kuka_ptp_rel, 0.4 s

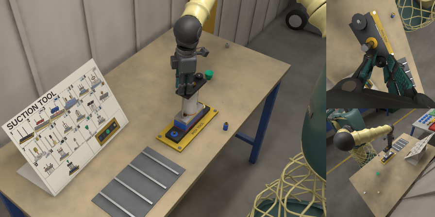R joints 125 39 56 123 -72 -68 -128, 601 -113 241, 0 -1 -100, -34 94 -1, 28. Torso joints 631. Base. Camera 521 848 1058, 11 -71 -69, -99 -16 1

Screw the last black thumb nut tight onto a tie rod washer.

PTP_REL {A1 0.31, A2 0.08, A3 -0.26, A4 -0.13, A5 0.79, A6 0.24, A7 3.88}
GRIP(23.6)
